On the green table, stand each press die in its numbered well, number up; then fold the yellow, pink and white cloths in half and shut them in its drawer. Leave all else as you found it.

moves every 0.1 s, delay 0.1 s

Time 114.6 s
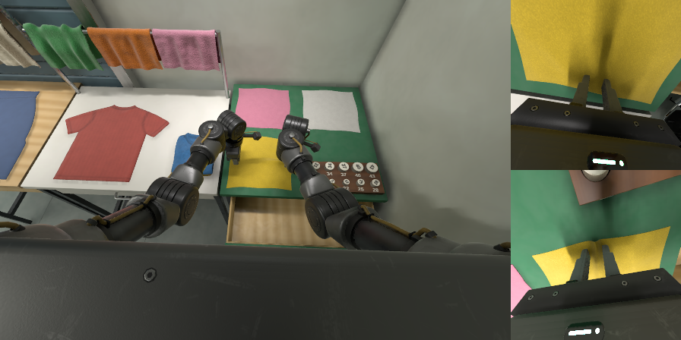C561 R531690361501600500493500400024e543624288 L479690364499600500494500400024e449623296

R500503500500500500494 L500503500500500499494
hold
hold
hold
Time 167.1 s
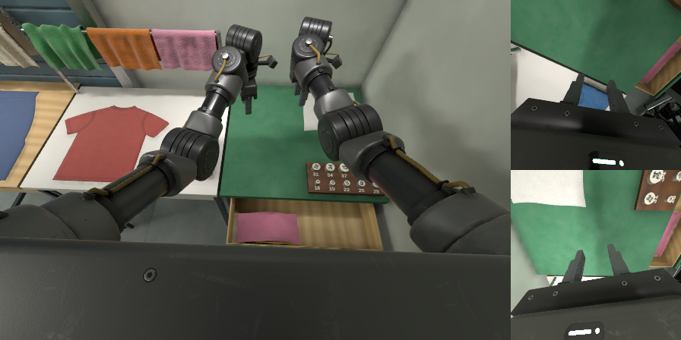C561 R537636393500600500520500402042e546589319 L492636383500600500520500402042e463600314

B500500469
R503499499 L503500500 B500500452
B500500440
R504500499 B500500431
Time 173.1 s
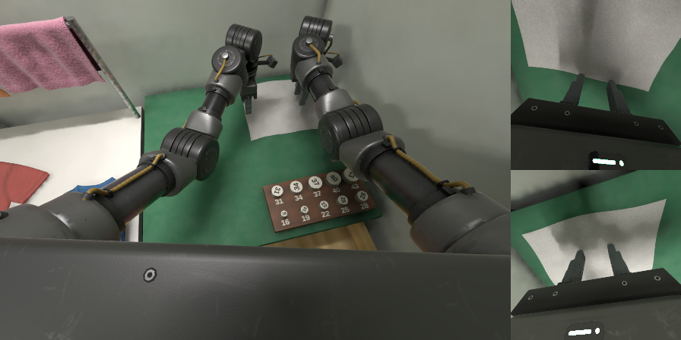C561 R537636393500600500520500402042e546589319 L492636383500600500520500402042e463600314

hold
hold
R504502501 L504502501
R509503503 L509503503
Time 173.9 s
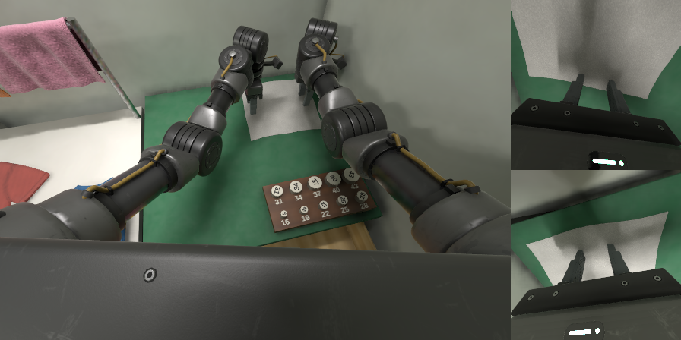C561 R542638395500600500520500402042e548588320 L496638385499600500520500402042e465596315

R505508501 L504509501
R502508500 L502508501
R500507500 L500506500
R500506500 L500505500
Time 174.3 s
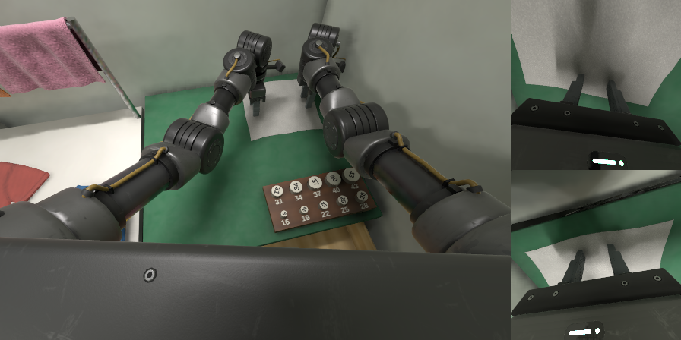C561 R544641395500600500520500402042e549588320 L498641386499600500520500402042e466595316

hold
R500503500
hold
hold
R500503500500500500494 L500502500500500500494
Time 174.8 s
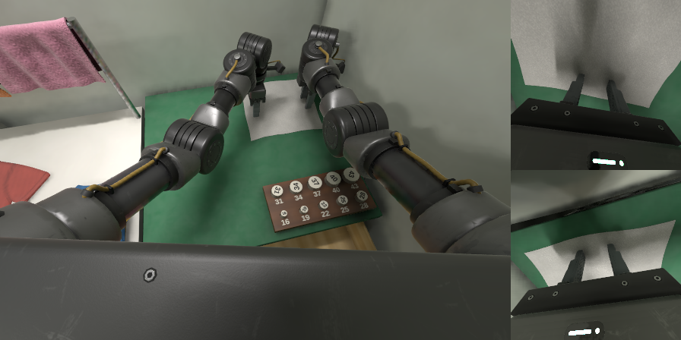C561 R544642396500600500520500402042e549587320 L498642386500600500520500402042e466595316

hold
hold
R500503500500500500497
hold
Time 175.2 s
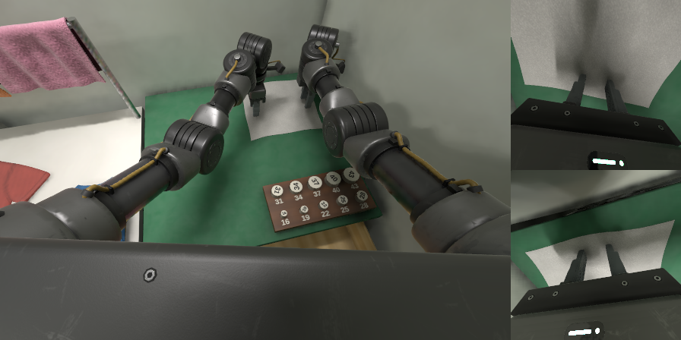C561 R544642396500600500520500402034e549587320 L498642386500600500520500402036e466595316

hold
R500503500500500500496 L500502500500500500494
hold
R500503500500500500493 L499502501500500500494
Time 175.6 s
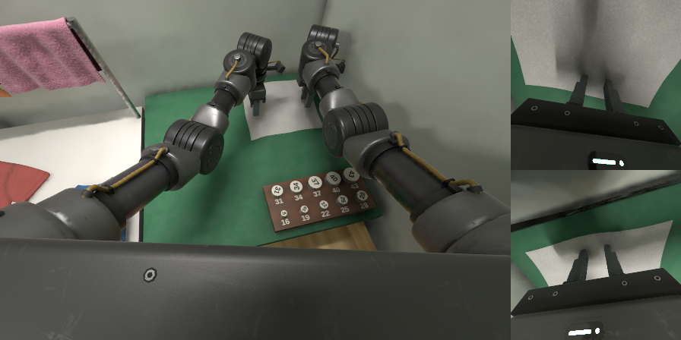C561 R544642396500600500520500402030e549588320 L498642386500600500520500402030e466595316

hold
L499502501499500500497
hold
hold
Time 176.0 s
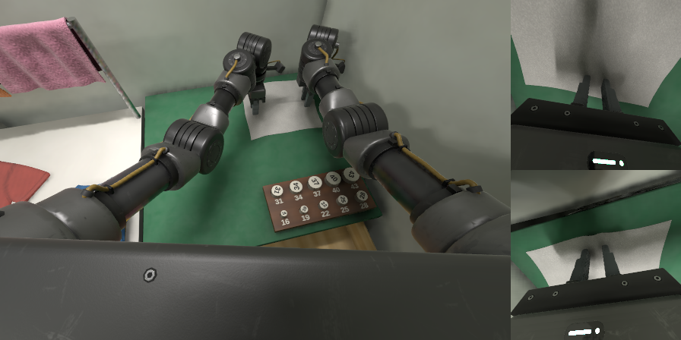C561 R544642396500600500520500402024e549588320 L498642386500600500520500402022e466595316

L500502500
R500503500500500500494 L500502500500500500496
hold
hold
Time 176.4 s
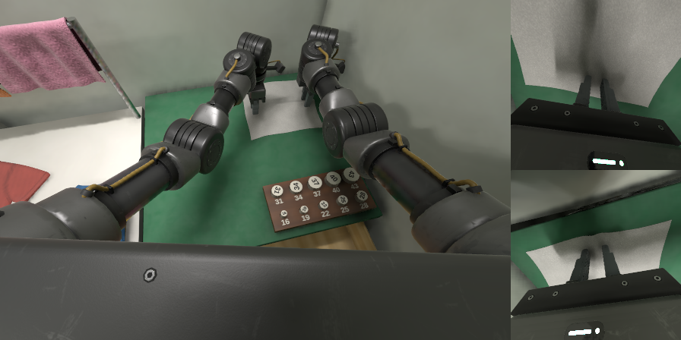C561 R544642395500600500520500402018e549588320 L498642386500600500520500402018e466595316

hold
R500503501500500500494 L500502500500500500494
hold
R500503501500500500497
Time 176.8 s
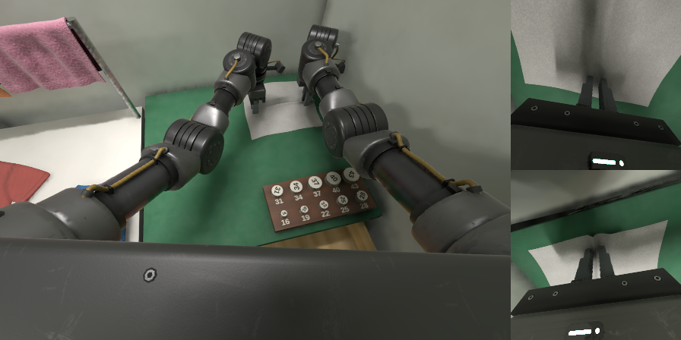C561 R544642396500600500520500402013e549588320 L498642386500600500520500402012e466595316

hold
R500503500
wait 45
R500503500500500500495 L500502500500500500494
R500503500500500500495 L500502500500500500494
R500503500499500500495 L500502500500500500494
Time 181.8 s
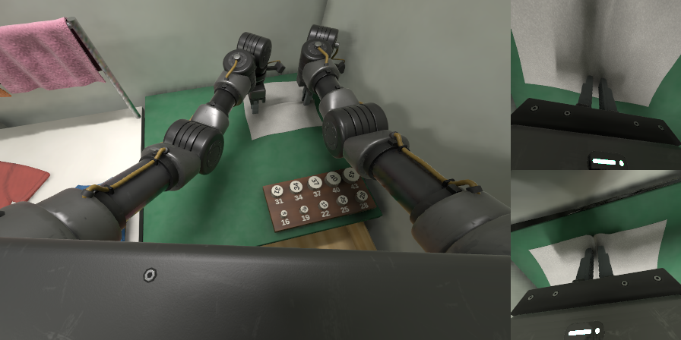C561 R544642396500600500520500402010e549588320 L498642386500600500520500402012e466595316

L500502500499500500495
hold
hold
hold
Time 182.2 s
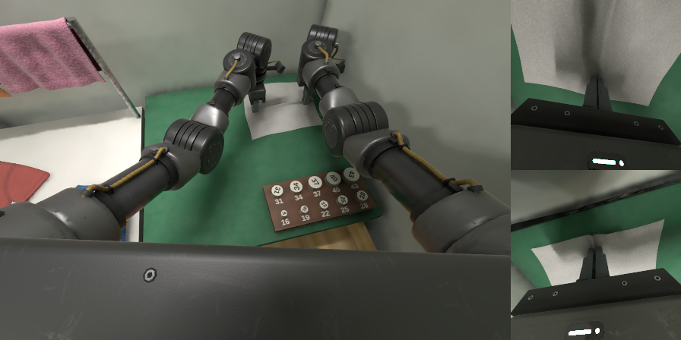C561 R544642396500600500520500402002e548587321 L498642386500600500520500402000e466595316

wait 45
L499498501
L499494501
L496493500
L494496500500500500540
L495500500500500500540
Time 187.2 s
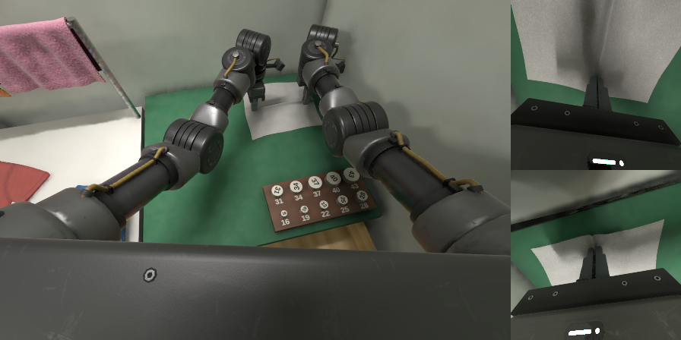C561 R544642395500600500520500402002e548587321 L497640386500600500520500402000e466595316

L498501500500500500540
L500500500500500500535
hold
hold
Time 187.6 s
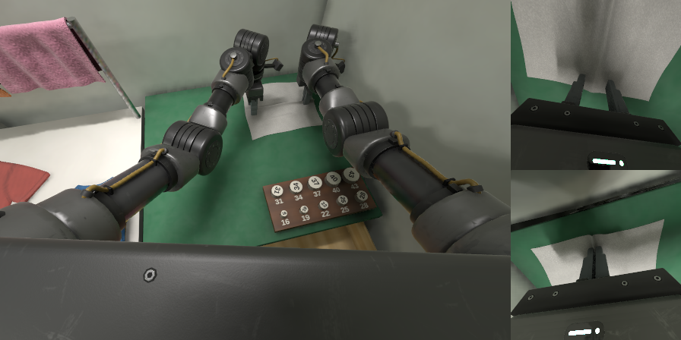C561 R544642395500600500520500402002e548587321 L496640386500600500520500402045e466596316

L500501501
L500504501
L500506501
L500508500
L500507500
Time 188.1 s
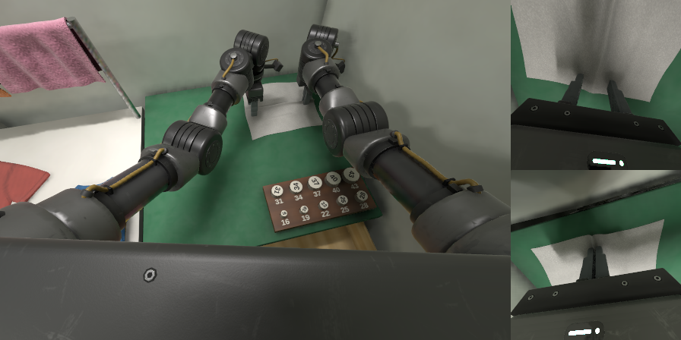C561 R544642395500600500520500402002e548587321 L496641386500600500520500402045e466596316

hold
hold
L500503500500500500495
hold
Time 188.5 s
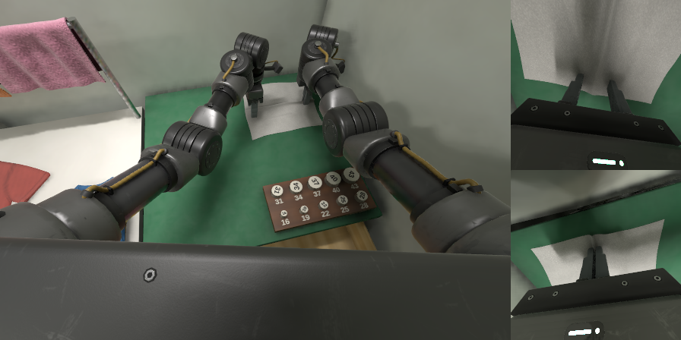C561 R544642396500600500520500402002e548587321 L496642386500600500520500402045e465596316

hold
hold
L500503501500500500495
hold
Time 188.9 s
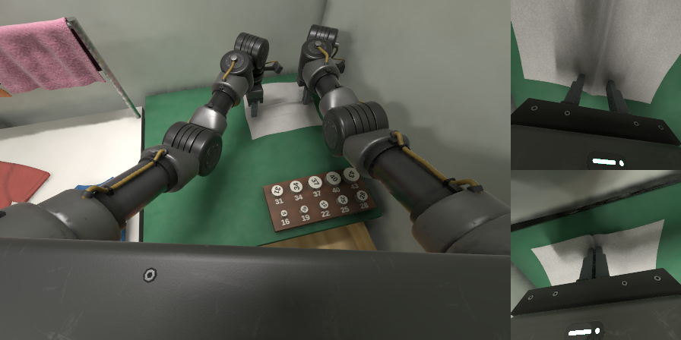C561 R544642396500600500520500402002e548587321 L496642386500600500520500402036e465597315

L500503501500500500494
hold
L500503501500500500495
hold
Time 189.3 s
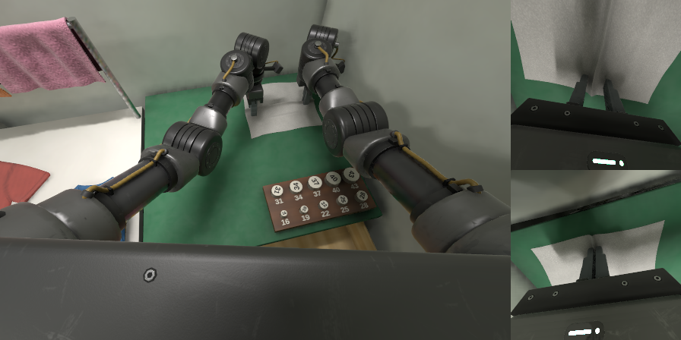C561 R544642396500600500520500402002e548587321 L496642386500600500520500402026e465596316

hold
hold
L500503501500499500495
hold
hold
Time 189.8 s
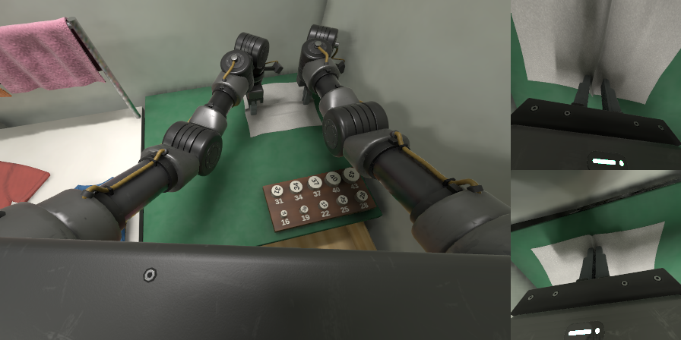C561 R544642396500600500520500402002e548587321 L496642386500600500520500402021e465596316

hold
L499503501500500500495
hold
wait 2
L500503501500500500496
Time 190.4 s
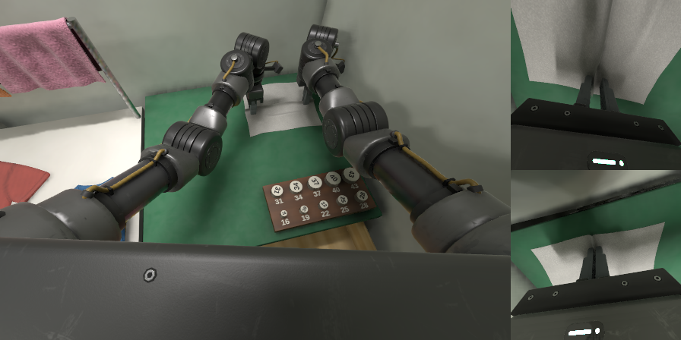C561 R544642396500600500520500402002e548587321 L496642386500600500520500402016e465596316

hold
L500503501500500500497
hold
L500503500500500500495
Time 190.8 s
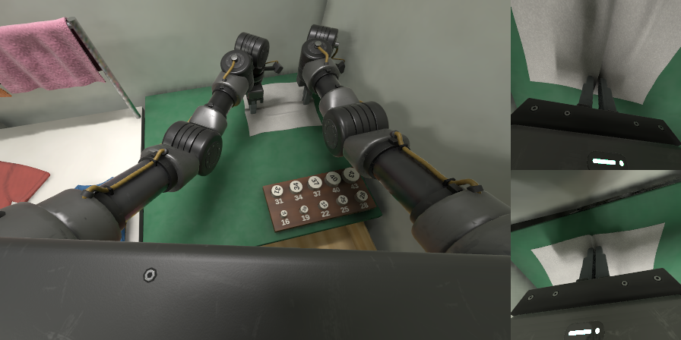C561 R544642396500600500520500402002e548587321 L496642386500600500520500402011e465596316

L500503500500500500495
hold
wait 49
R500502500 L500502500
R500498500e500497499 L500498500e500494500
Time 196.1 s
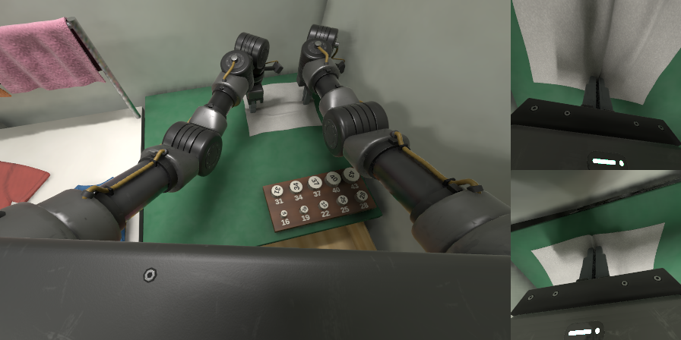C561 R544642396500600500520500402002e548587321 L496642386499600501520501402003e465597315

R500491500e500491499 L500492500e500488500
R500483500e500482499 L500483500e500481500
R500476499e500478500 L500476499e500477500
R500471499e500475500 L500470499e500475500
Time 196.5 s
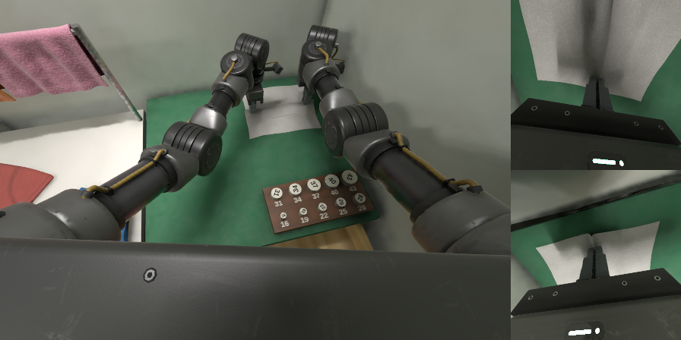C561 R544642395500600499520499402002e549589320 L496643386499600500520500402002e465598315

R500471500e500476500 L500471499e500475500
R500473501e500476500 L500473500e501476500
R500475500e500477500 L500475500e500476500
R500477500e500477500 L500477500e500476500
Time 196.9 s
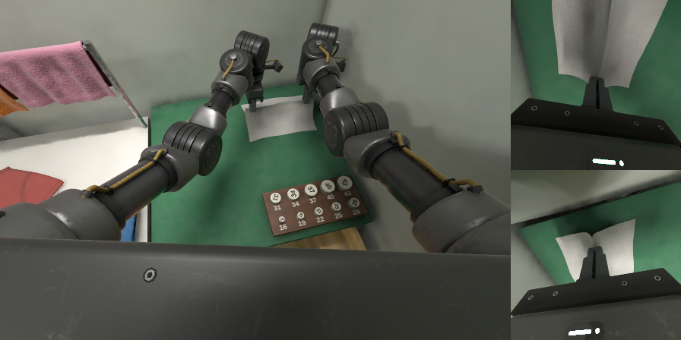C561 R544641395500600500520500402002e549588320 L496641386500600500520500402002e465597315

R500477499e500477500 L499477500e500476500
R500477499e499477500 L499477500e500476500
R500476500e499476500 L500476500e500476500
R500478500e499477500 L500478499e500477500
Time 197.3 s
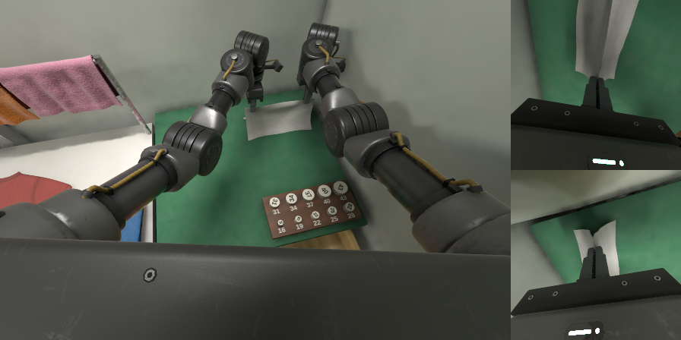C561 R544641395500600500520500402002e549589320 L496641386500600500520500402002e465597315

R500477500e500477500 L500478499e500477500
R500477500e500478500 L500478499e500477500
R500476500e500477500 L500476500e501476500
R500476500e499476500 L500476500e501476500
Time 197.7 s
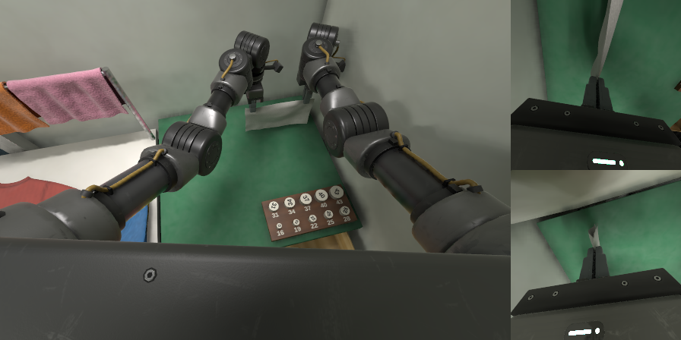C561 R544641395500600500520500402002e549589320 L496641386500600500520500402002e465597315

R500477500e499476500 L500476500e501476500
R500477500e499477500 L500477500e500476500
R500477500e500477500 L500477500e500476500
R500480499e499477499 L500480500e500477500
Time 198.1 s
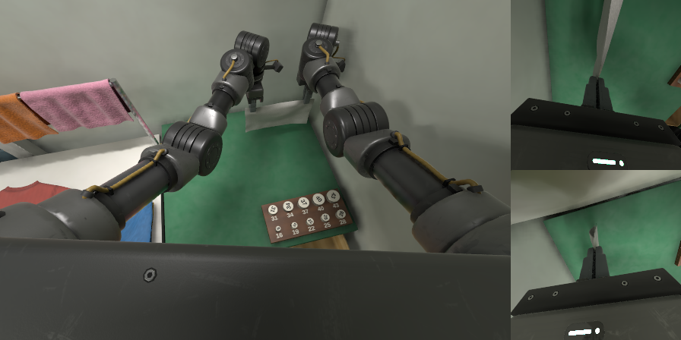C561 R544641395500600500520500402002e549588320 L496641386499600500520500402002e465597315

R500486499e499481499 L500486500e500480499
R500493499e499489499 L500493499
Re500496500
hold
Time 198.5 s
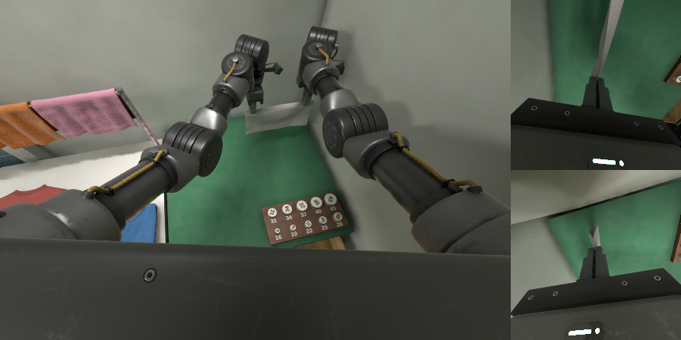C561 R544643395500600500520500402002e549588320 L496643386500600500520500402002e465597315

R500499501
hold
hold
hold
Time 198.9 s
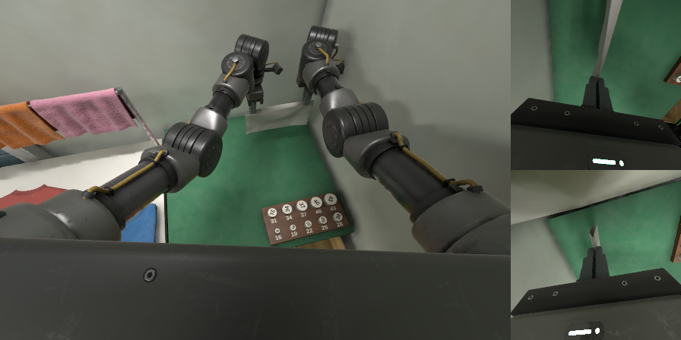C561 R544643395500600500520499402002e549587320 L496643386500600500520500402002e465597315

L500499500
B497500500
B487500500
B473500500
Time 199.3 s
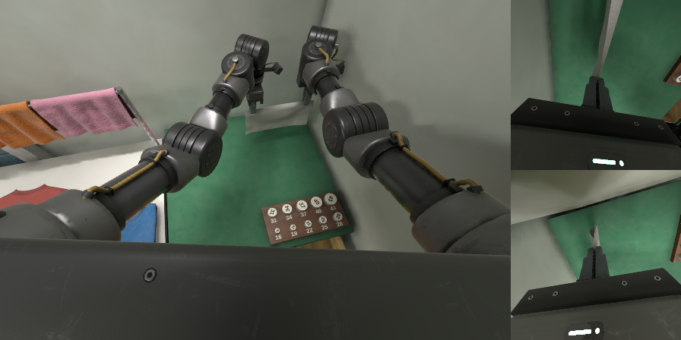C562 R544643395500600499520499402002e549587320 L496643385500600500520500402002e465597315

R500497496501500500500 B460500500
B448500499
R500495492 B440500499
L499496493 B436500499
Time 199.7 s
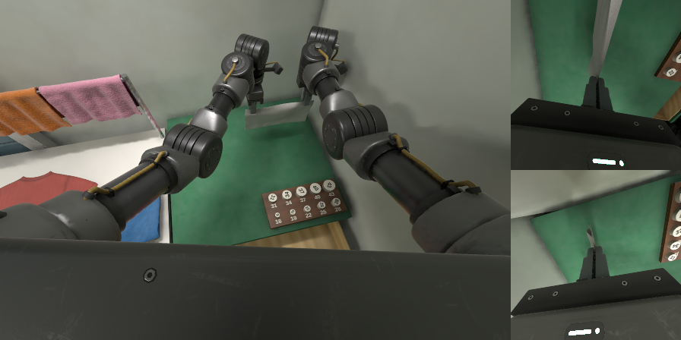C562 R544644394500600499520499402002e549589319 L496643384500600500520500402002e465597314

B435500500
B439500500
B445500500
B455500500
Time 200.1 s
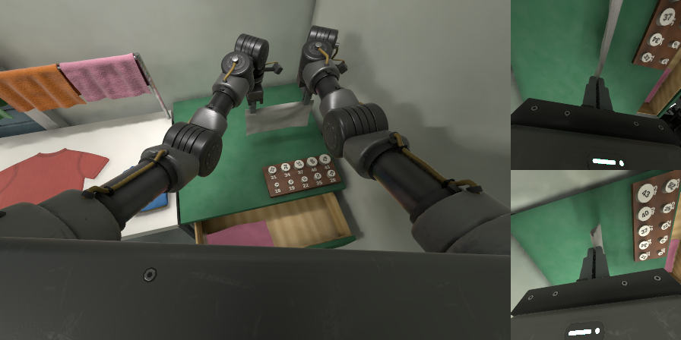C561 R544642396500600500520500402002e549588324 L496642386500600501520501402002e466597319

B467500500
B483500500
hold
R500504505 L500504505499500500500
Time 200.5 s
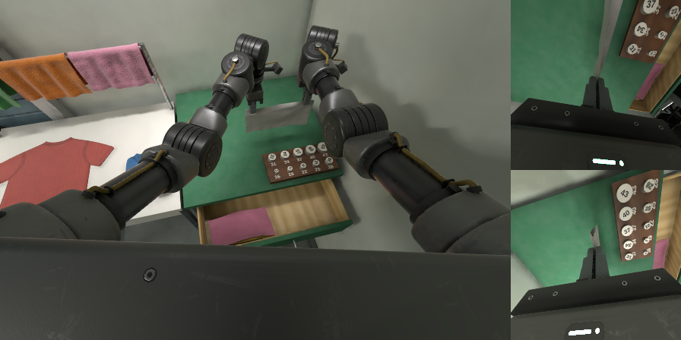C561 R544642396500600501520501402002e549588322 L496642387500600501520501402002e465597317

L500504505
hold
hold
hold
